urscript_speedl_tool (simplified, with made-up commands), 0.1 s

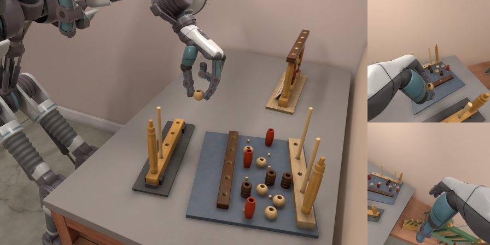R -195 114 422, 0 100 0, 89 0 -46, 119, tips 21 -14 152, 30 130 154, 6 130 155. L 41 410 733, -13 92 -36, -94 1 35, 12, tips 21 -35 153, 23 -79 154, 9 -55 79. Base. Camera 627, 0 57 82, 100 0 0

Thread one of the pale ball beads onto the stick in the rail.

right: speedl(in_tool([0.000, 0.000, 0.000, 0.00, 0.00, 0.00]), a=5)
right: rq_move(0)
right: set_thumb([0.000, 0.000, 0.000])
right: set_index([0.000, 0.000, 0.000])
right: set_middle([0.000, 0.000, 0.000])
left: speedl(in_tool([0.114, 0.193, -0.055, 0.11, 0.03, -0.18]), a=5)
left: rq_move(255)
left: set_thumb([0.000, 0.000, 0.000])
left: set_index([0.000, 0.000, 0.000])
left: set_middle([0.000, 0.000, 0.000])
set_base([0.000, 0.000, 0.00])
